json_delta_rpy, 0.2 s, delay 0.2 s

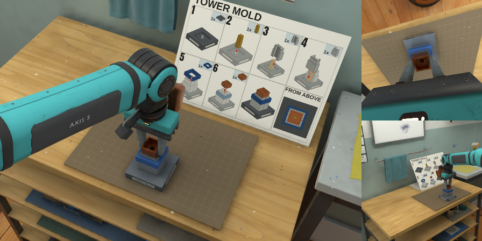R 566 -143 908, 0 0 -100, -3 100 0, 38. Camera 61 -431 1679, 60 26 -76, 44 -90 4

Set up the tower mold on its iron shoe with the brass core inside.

{"arm": {"grip": 0.57}}
